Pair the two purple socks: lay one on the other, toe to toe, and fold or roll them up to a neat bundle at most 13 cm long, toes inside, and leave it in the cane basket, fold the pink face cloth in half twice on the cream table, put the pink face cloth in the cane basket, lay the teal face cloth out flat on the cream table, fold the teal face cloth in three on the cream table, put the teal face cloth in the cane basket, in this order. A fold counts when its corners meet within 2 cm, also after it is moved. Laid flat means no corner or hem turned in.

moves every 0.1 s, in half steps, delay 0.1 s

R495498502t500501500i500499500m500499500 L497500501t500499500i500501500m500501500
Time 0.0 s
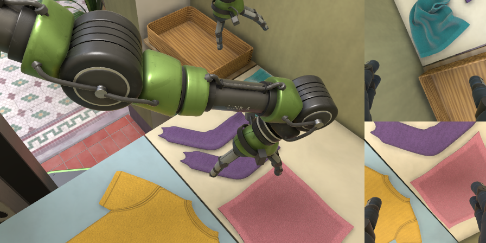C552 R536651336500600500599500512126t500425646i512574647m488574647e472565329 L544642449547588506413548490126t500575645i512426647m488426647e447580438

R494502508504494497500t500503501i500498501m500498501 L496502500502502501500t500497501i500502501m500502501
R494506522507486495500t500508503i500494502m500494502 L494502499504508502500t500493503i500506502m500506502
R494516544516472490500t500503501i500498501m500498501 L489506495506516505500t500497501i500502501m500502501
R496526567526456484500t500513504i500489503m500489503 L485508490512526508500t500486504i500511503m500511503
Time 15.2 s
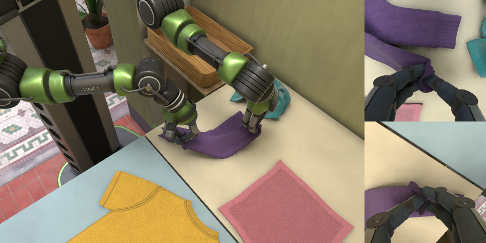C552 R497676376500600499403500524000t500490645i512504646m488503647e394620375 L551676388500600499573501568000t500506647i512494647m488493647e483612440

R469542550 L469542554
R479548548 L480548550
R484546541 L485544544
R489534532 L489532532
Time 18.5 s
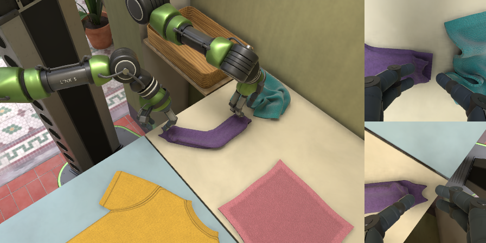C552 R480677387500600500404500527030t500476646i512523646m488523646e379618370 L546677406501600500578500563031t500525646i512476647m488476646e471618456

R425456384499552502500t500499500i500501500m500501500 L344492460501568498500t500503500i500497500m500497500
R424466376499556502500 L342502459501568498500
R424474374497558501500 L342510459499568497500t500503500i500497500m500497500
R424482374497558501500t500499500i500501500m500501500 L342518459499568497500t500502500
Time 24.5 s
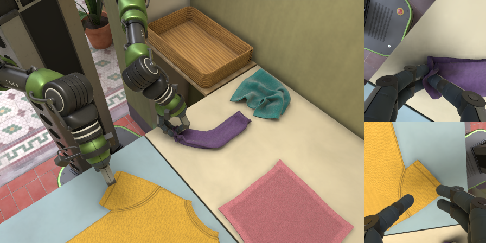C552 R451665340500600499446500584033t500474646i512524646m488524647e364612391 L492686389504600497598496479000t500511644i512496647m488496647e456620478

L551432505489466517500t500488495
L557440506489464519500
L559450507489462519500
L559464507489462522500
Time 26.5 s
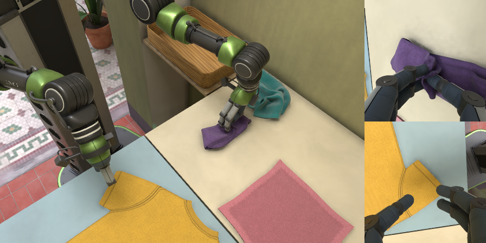C552 R451665340500600499446500584033t500474646i512524646m488524647e364612392 L534684393463586466563551559000t500510644i512496647m488496647e476617454

hold
Li500511495
Lt500495497i500504497m500503497
L501502503t500505500i500491499m500491499
Lt500513501i500482500m500483500
Lt500515502i500481500m500482501
hold
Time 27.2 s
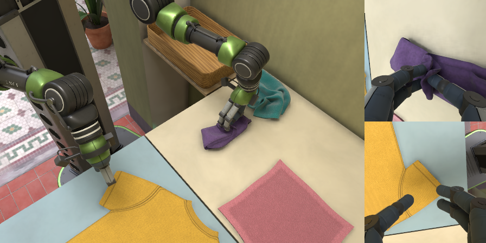C552 R451665340500600499446500584033t500474646i512524646m488524647e363612392 L534684393463586466563550559007t500514644i512490646m488490646e476617454

Lt500505500i500493500m500494500
Lt500501500i500498500
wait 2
L503502504
L505502504
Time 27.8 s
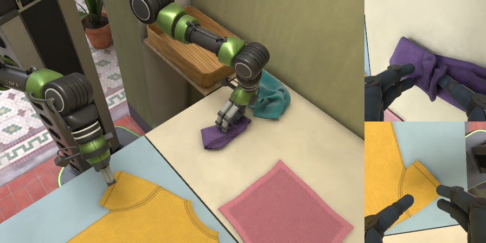C552 R451665340500600499446500584033t500474646i512524646m488524647e363612392 L534684393463586466563550559030t500524645i512477647m488477646e476617454

L507500508
L509498509504500495500
L512494512509500491500
L516486517516500481500
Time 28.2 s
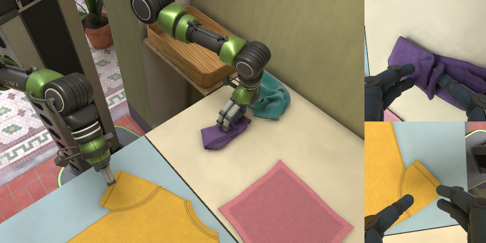C552 R451665340500600499446500584033t500474646i512524646m488524647e363612392 L535684394464587466564550559030t500524645i512477647m488477646e476617454

L523480522524500474500t500502500i500498500m500498500
L530472530533500465500
L536470535537500460500t500504500i500496500m500495500
L540482537534500463500i500496500
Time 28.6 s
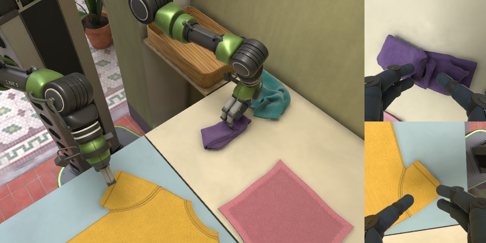C552 R451665340500600499446500584033t500474646i512524646m488524647e364612392 L539681398477595478570532564033t500526645i512476647m488476646e475618454

L537498534527502473500t500503500i500497500
L526506524515502483500
hold
hold
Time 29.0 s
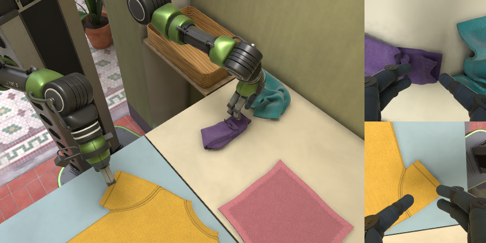C552 R451665340500600499446500584033t500474646i512524646m488524647e364612392 L546679404494600495574507567040t500529645i512472647m488472646e474618454

hold
hold
hold
L499516502500498500500
L501530503
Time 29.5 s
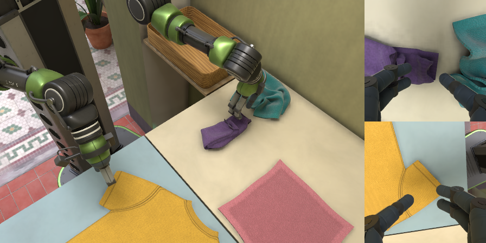C552 R451665340500600499446500584033t500474646i512524646m488524647e363612392 L547679405496600496574506567040t500529645i512472647m488472646e473618454

L500544504
L501550503
L501546503
L501532503500500500500
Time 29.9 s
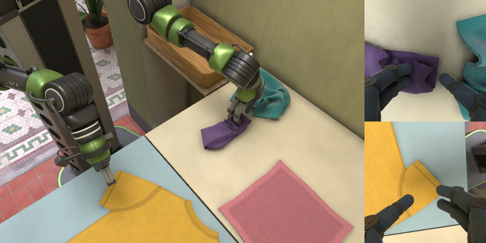C552 R451665340500600499446500584033t500474646i512524646m488524647e363612392 L547686405496600496573506568040t500529645i512472647m488472646e474618454

L499518502
hold
hold
hold
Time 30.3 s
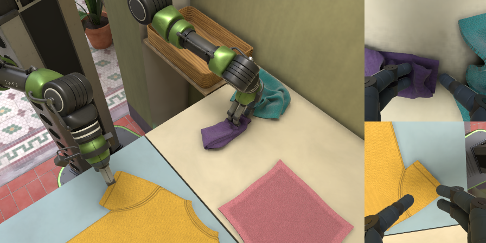C552 R451665340500600499446501584033t500474646i512524646m488524647e363612392 L547689405496600496573506568040t500529645i512472647m488472646e475617453

L498508499t500496500i500505500m500505500
L496506498
L493506496
L493506496t500496500i500505500m500504500
L493506496t500496500i500505500m500504500
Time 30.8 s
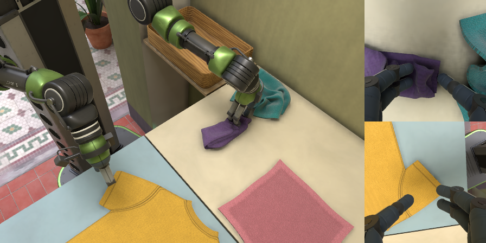C552 R451665340500600499446501584033t500474646i512524646m488524647e363612392 L547689405496600496573506568034t500526645i512475646m488475646e475617453

L491506496t500496500i500504500m500504500
L491508496t500496500i500504500m500504500
L491506496t500496500i500504500m500504500
L493506496t500496501i500504501m500503501
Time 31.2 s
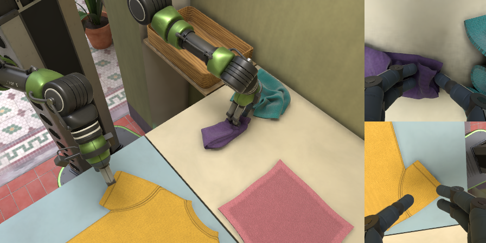C552 R451665340500600499446501584033t500474646i512524646m488524647e364612392 L546689404496600496573506568025t500522645i512480646m488480646e474617453

L493508496t500496501m500503501
L492508494t500496500i500503501m500503501
L492508494t500494499i500504500m500504500
L491508496i500504500m500504500
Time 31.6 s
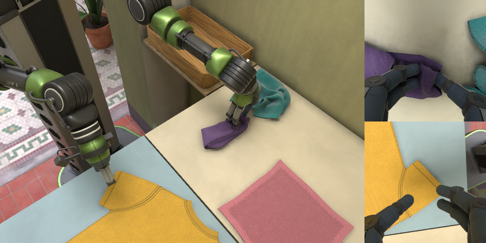C552 R451665340500600499446501584033t500474646i512524646m488524647e364612392 L545688403496600496573506568017t500519646i512485646m488485646e474617453

L495506497t500495500i500504501m500503501
Lt500496500i500503501m500503501
Lt500496501i500503501m500503501
L499508502t500495500i500504500m500504500
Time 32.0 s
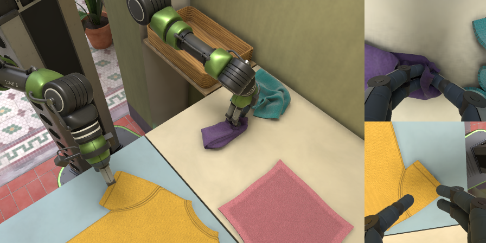C552 R451665340500600499446501584033t500474646i512524646m488524647e363612392 L544688402496600496573506568006t500513645i512490646m488490646e474617453

Lt500495500i500505500m500504500
Lt500494499i500505500m500505500
Lt500494499i500502500
Lt500498499i500499500m500502500
Lt500493497i500505498m500504498
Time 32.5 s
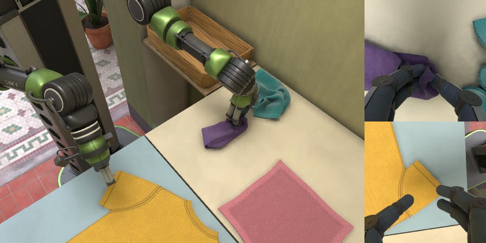C552 R451665340500600499446501584033t500474646i512524646m488524647e363612392 L544688402496600496573506568000t500509646i512492647m488492647e474617452

Lt500489494i500509496m500508496
L497502501503500499500t500485493i500512495m500511495
L492490498505500498500
L483470489509500491500
L473444478514500485500
L463430466519500478500
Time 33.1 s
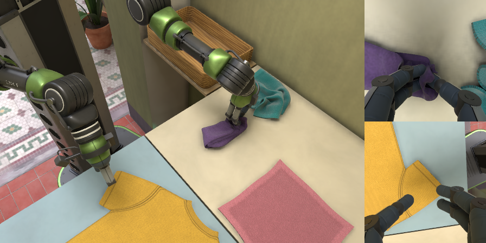C552 R451665340500600499446500584033t500474646i512524646m488524647e364612392 L543686402497600498573503568000t500508645i512493646m488493646e473618452

L454430458524500474500
L447448454527500471500
L444470451528500469500
L446498451528500469500
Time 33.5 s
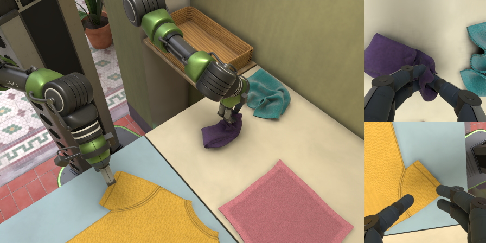C552 R451665340500600499446501584033t500474646i512524646m488524647e364612392 L536675395513598512572483567000t500508645i512493646m488493646e470617449

L448524452528498469500
L457538461524498474500
L468540474518500482500
L480530486509500491500
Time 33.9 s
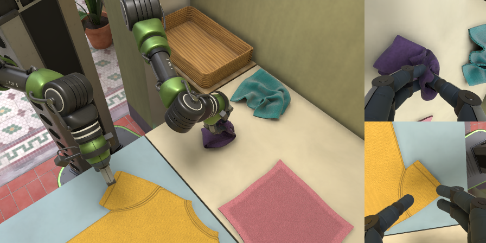C552 R451665340500600499446501584033t500474646i512524646m488524647e363612391 L528676387530591529566458562000t500508645i512494646m488494646e469615439

hold
hold
L499504502500500500500
hold
